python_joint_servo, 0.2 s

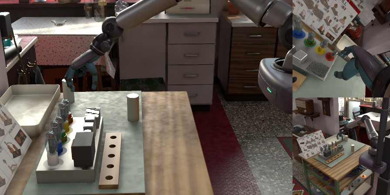R joints 37 66 31 61 -16 25 -24, 735 -192 184, 1 1 -100, 100 10 1, 59, tips 15 9 124, 24 84 125, 6 84 125, -10 41 62, -21 40 56. Torso joints 805. Base. Camera 510 1150 703, 0 -92 -39, -100 0 -1
arm.servo_j([0.642, 1.153, 0.548, 1.071, -0.284, 0.429, -0.415])
arm.gripper.move(0.059)
arm.move_thumb(0.015, 0.009, 0.124)
arm.move_index(0.024, 0.084, 0.125)
arm.move_middle(0.006, 0.084, 0.125)
arm.move_ring(-0.010, 0.041, 0.062)
arm.move_little(-0.021, 0.040, 0.056)
torso.move(0.805)
base.move(0.000, 0.000, 0.000)

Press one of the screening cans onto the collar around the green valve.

arm.servo_j([0.761, 1.054, 0.536, 1.307, -0.275, 0.309, -0.412])
arm.gripper.move(0.062)
arm.move_thumb(0.015, 0.008, 0.124)
arm.move_index(0.024, 0.085, 0.125)
arm.move_middle(0.006, 0.085, 0.125)
arm.move_ring(-0.010, 0.041, 0.064)
arm.move_little(-0.021, 0.039, 0.058)
